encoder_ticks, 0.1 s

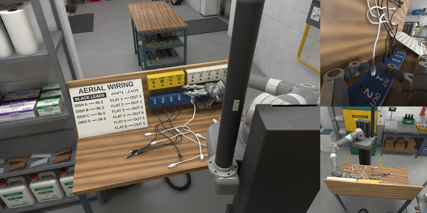R joints 49 106 81 87 -72 67 -98, 628 185 89, -8 79 -60, -13 59 80, 18, tips 0 -22 158, 30 123 159, 0 19 160, -30 124 157. Torso joints 882. Base. Camera -558 301 944, 80 7 -59, 5 -100 -4
2609,3258,2969,3035,1224,2809,929,18,0,-22,158,30,123,159,0,19,160,-30,124,157,882,0,0,2048

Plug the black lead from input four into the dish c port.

2652,3241,2962,3089,1221,2790,967,17,0,-21,158,30,125,157,0,20,160,-30,125,157,882,0,0,2048
